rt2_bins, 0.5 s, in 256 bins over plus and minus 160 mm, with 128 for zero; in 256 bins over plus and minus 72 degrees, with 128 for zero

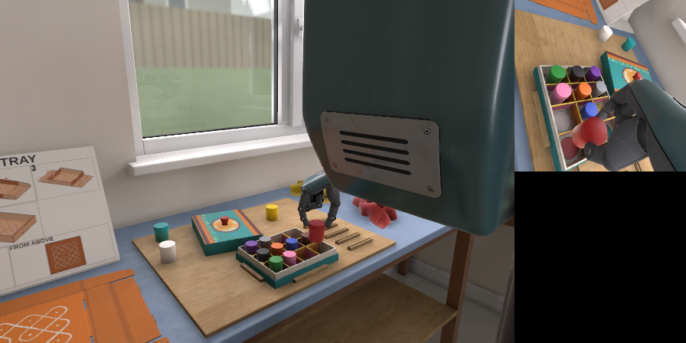R 373 -194 108, 2 1 -100, 70 71 2, 20, tips 15 23 125, 15 71 125, 6 45 63, -10 42 56, -22 42 51. Base. Camera -124 330 422, 79 -56 -26, -58 -81 -1

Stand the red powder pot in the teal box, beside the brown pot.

0 127 122 124 128 128 128 244 128 128 128 128 128 128 128 128 128 128 128 128 128 128 128 128 128 128
